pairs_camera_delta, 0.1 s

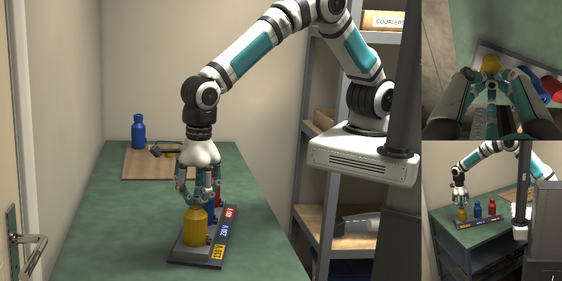R -35 135 1098, -5 96 29, 67 -18 72, 24, tips 0 -19 146, 19 -6 147, 12 17 147, -12 17 147, -19 -6 147. Base. Camera 581, 4 -96 -27

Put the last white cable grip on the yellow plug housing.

position x=+0 y=+1 z=+0 grip=+4 thumb thumb_x=+0 thumb_y=-4 thumb_z=-1 index index_x=+4 index_y=-2 index_z=-1 middle middle_x=+2 middle_y=+3 middle_z=-1 ring ring_x=-2 ring_y=+3 ring_z=-1 little little_x=-4 little_y=-2 little_z=-1 | base forward=+0 left=+0 turn_left=+0.0
